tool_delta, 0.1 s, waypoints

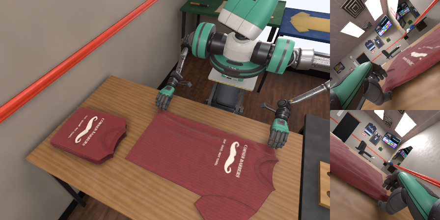R -28 913 846, -28 78 -56, -35 -62 -70, 40, tips 15 19 125, 21 74 125, 4 75 125, -12 75 122, -28 77 109. L 510 908 581, -28 78 -56, 34 63 70, 41, tips 15 -19 124, 21 -75 125, 4 -75 125, -12 -76 122, -28 -78 109. Base. Camera 1746, -2 74 67, 100 3 0

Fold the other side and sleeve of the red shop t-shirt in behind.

R499501495500500500511t500493500i500507500m500507500r500507500l501505500 L500500498500500500511t500507500i500493500m500493500r500493500l501495500 B500500500
